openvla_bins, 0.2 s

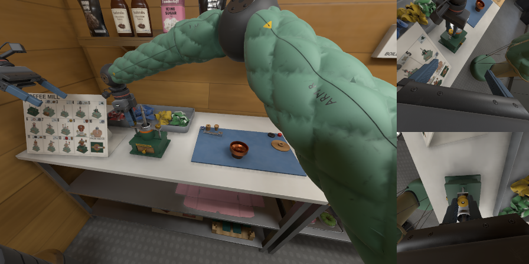R -315 -50 638, 8 83 56, 0 -56 83, 23. L -521 -120 467, 69 57 45, 21 43 -88, 110. Camera 486, 1 -82 -58

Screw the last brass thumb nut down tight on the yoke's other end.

128 128 128 128 128 127 89 128 128 128 128 128 128 255
